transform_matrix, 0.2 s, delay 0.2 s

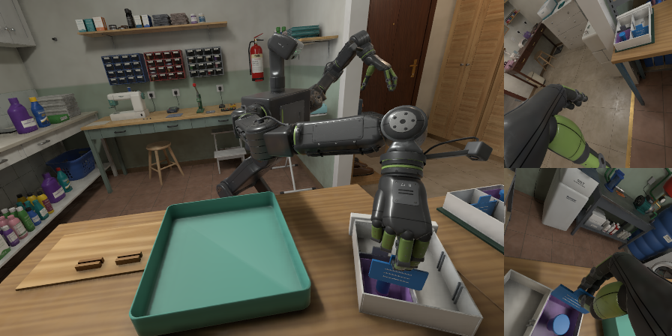R 648 -432 141, 0 0 -100, 39 -92 0, 0, tips 15 39 124, 23 53 126, 6 53 125, -10 43 56, -22 41 51. L 306 339 311, 0 -1 -100, -100 0 0, 96, tips 15 12 123, 21 -106 124, 4 -106 125, -13 -107 122, -28 -104 102. Base. Camera 698 -800 465, -67 61 -42, 70 71 -8
right matrix: 0.920 0.393 -0.003 0.648 0.393 -0.920 -0.003 -0.432 -0.004 0.002 -1.000 0.141; gripper: 0.000; thumb: 0.015 0.039 0.124; index: 0.023 0.053 0.126; middle: 0.006 0.053 0.125; ring: -0.010 0.043 0.056; little: -0.022 0.041 0.051
left matrix: 0.000 -1.000 -0.003 0.306 -1.000 0.000 -0.005 0.339 0.005 0.003 -1.000 0.311; gripper: 0.096; thumb: 0.015 0.012 0.123; index: 0.021 -0.106 0.124; middle: 0.004 -0.106 0.125; ring: -0.013 -0.107 0.122; little: -0.028 -0.104 0.102
base: 0.000 0.000 0.000

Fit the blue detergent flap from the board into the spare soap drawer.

right matrix: 0.920 0.392 -0.001 0.647 0.392 -0.920 0.000 -0.434 -0.001 0.000 -1.000 0.141; thumb: 0.017 0.055 0.118; index: 0.022 0.045 0.122; middle: 0.005 0.045 0.121; little: -0.021 0.041 0.051
left matrix: 0.000 -1.000 -0.001 0.304 -1.000 0.000 -0.001 0.337 0.001 0.001 -1.000 0.312
base: 0.018 0.030 0.070
